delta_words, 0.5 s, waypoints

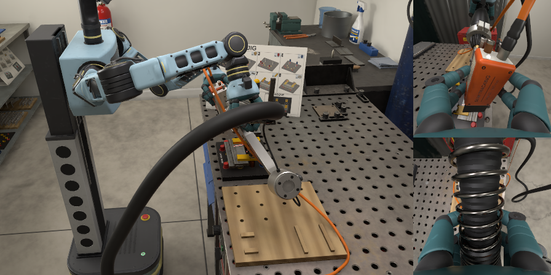R 111 496 841, 21 84 -49, -97 12 -21, 0, tips 18 -8 125, 19 3 125, -19 4 124, -19 -8 127. L 43 544 1131, 20 31 -93, -98 0 -21, 45, tips 16 36 131, 19 -25 129, -19 -35 130, -19 27 131. Base. Camera 777, -1 53 85, 100 1 0

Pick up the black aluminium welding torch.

R left 4 up 18 away 6 tipnear 6 ccw 1 tipright 1t500510495i500480486m500482487r500520487 L right 8 down 24 near 8 tipnear 11 cw 9 tipleft 16 close 15t502465488i498534485m499549479r498463483
